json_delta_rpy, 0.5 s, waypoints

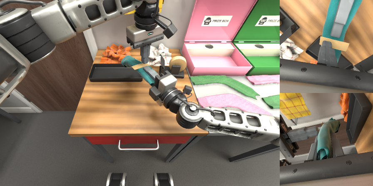R 455 -25 936, 84 54 0, 0 0 -100, 22. L 492 -18 967, 0 0 -100, -53 85 0, 0. Base. Head 0 52. Camera 115 0 1249, 62 0 -79, 0 -100 0

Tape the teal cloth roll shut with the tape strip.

{"right": {"position": {"x": -0.3, "y": 0.1, "z": -0.6}, "grip": 0.11}, "left": {"position": {"x": -2.5, "y": 3.9, "z": 0.6}, "grip": 0.36}}
